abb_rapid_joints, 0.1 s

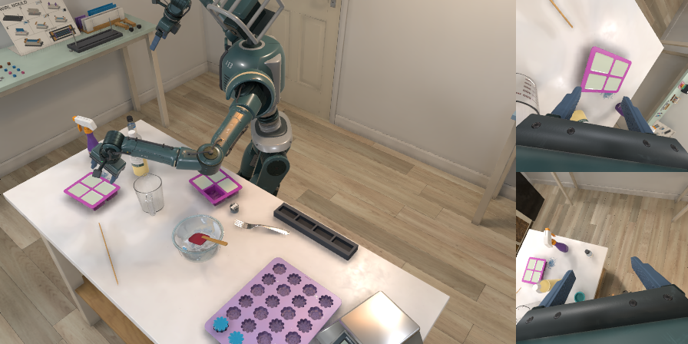R joints 138 26 -91 108 -77 101 -84, 398 -91 1322, 54 -17 -82, -31 -95 0, 101. L joints 61 60 -43 75 86 -78 -114, 583 406 1066, 43 -32 -84, 73 -43 53, 72. Torso joints 458. Base. Camera 107 1601 2053, -4 -76 -65, -100 7 -2
T_ROB_R: MoveAbsJ [138.5,26.5,-90.7,107.9,-76.6,101.4,-83.8], vmax, fine, tool0;
T_ROB_R: g_MoveTo 101.0;
T_ROB_L: MoveAbsJ [61.1,59.7,-43.2,75.4,86.1,-78.0,-113.6], vmax, fine, tool0;
T_ROB_L: g_MoveTo 72.0;
Set_torso [458.3];
Set_base [0.0,0.0,0.0];

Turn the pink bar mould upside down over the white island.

T_ROB_L: MoveAbsJ [57.8,58.2,-43.8,72.7,85.7,-74.6,-121.7], vmax, fine, tool0;
